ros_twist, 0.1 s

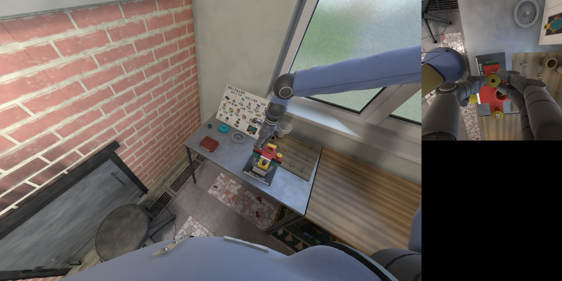R 647 -265 1027, 3 0 -100, 75 -66 2, 18, tips 0 -21 176, 15 19 177, -15 21 178. Base. Head 2 50. Camera 134 -4 1670, 64 3 -77, 4 -100 0

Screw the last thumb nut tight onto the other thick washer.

twist: {linear: {x: 0.001, y: 0.000, z: -0.037}, angular: {x: 0.00, y: 0.00, z: 0.00}}
gripper: {position: 0.003}
thumb: {thumb_x: 0.000, thumb_y: 0.000, thumb_z: 0.000}
index: {index_x: 0.000, index_y: 0.000, index_z: 0.000}
middle: {middle_x: 0.000, middle_y: 0.000, middle_z: 0.000}
cmd_vel: {linear: {x: 0.000, y: 0.000}, angular: {z: 0.00}}
head: {pan: 0.00, tilt: 0.00}
